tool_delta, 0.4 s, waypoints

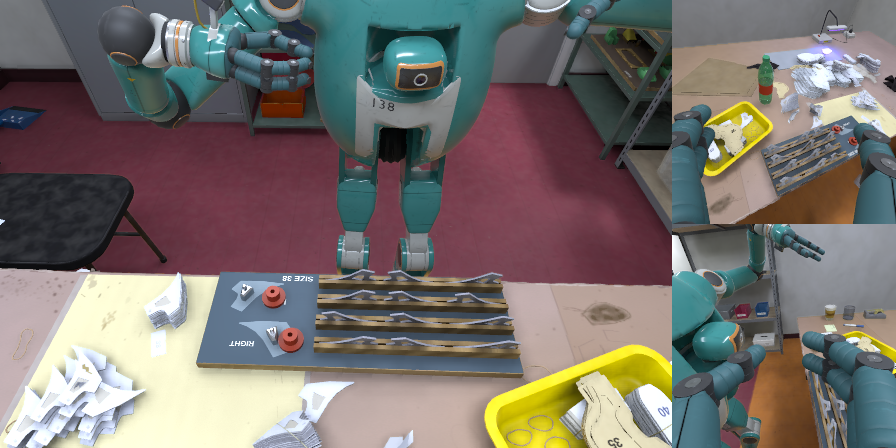R -54 288 568, 99 16 -1, -2 4 -100, 33, tips 0 -26 146, 12 25 146, -12 25 146. L 340 220 461, -45 50 -74, -87 -7 48, 126, tips 0 75 145, 12 -74 147, -12 -74 147. Base. Camera 716, -1 74 67, 100 1 0

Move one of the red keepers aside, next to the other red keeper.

R426530554485467536501t500500500i500501500m500501500 L500500500
